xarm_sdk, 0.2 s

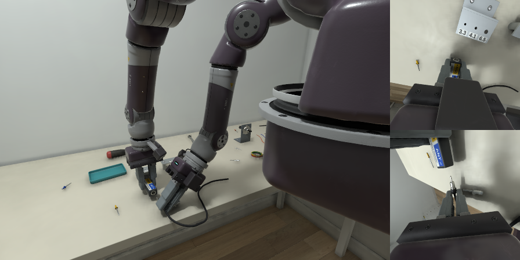R 396 134 829, 18 68 -71, -18 -69 -70, 11. L 509 112 834, 1 0 -100, -25 -97 0, 24. Base. Camera 46 375 1180, 66 -68 -33, -72 -69 -2
right.set_servo_cartesian([396.0, 134.4, 829.1, -135.4, 0.2, -14.7])
right.set_gripper_position(103)
left.set_servo_cartesian([509.0, 112.4, 834.2, -179.9, -0.6, -14.4])
left.set_gripper_position(220)
base.move(0.0, 0.0, 0.0)

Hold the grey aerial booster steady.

right.set_servo_cartesian([400.5, 135.7, 828.9, -135.4, 0.0, -14.9])
right.set_gripper_position(1)
left.set_servo_cartesian([509.1, 112.9, 835.1, -179.9, -0.6, -14.9])
left.set_gripper_position(131)
base.move(0.2, 0.0, 0.0)
